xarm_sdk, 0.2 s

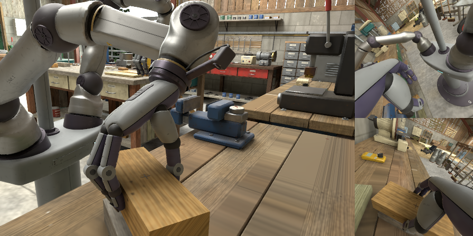R 600 -453 967, 21 -17 -96, -67 -74 -2, 64, tips 15 8 137, 26 89 138, 5 89 138, -15 89 134. L 296 206 1054, -1 0 -100, 26 96 -1, 50, tips 16 -18 137, 26 -84 138, 6 -85 138, -15 -85 133. Camera 730 -726 1154, -29 92 -27, 95 31 3
right.set_servo_cartesian([599.6, -452.5, 966.8, -179.0, -15.3, -42.7])
right.set_gripper_position(516)
right.move_thumb(15.3, 8.5, 136.8)
right.move_index(25.9, 88.9, 137.8)
right.move_middle(5.5, 89.1, 137.7)
right.move_ring(-15.2, 88.8, 134.2)
left.set_servo_cartesian([296.1, 206.2, 1054.4, -179.7, -0.3, 164.7])
left.set_gripper_position(403)
left.move_thumb(16.2, -18.2, 136.8)
left.move_index(25.5, -84.5, 137.5)
left.move_middle(5.5, -84.9, 138.0)
left.move_ring(-14.9, -85.5, 133.5)

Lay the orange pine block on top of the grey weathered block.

right.set_servo_cartesian([598.7, -452.0, 942.1, -179.0, -15.2, -43.2])
right.set_gripper_position(399)
right.move_thumb(17.0, 41.5, 131.8)
right.move_index(25.0, 71.4, 135.0)
right.move_middle(5.5, 78.4, 135.5)
right.move_ring(-15.2, 83.7, 133.6)
left.set_servo_cartesian([296.0, 206.3, 1054.5, -179.7, -0.2, 164.7])
left.set_gripper_position(405)
left.move_thumb(16.2, -17.9, 136.8)
left.move_index(25.9, -84.5, 137.5)
left.move_middle(5.5, -85.0, 138.0)
left.move_ring(-15.1, -85.5, 133.5)
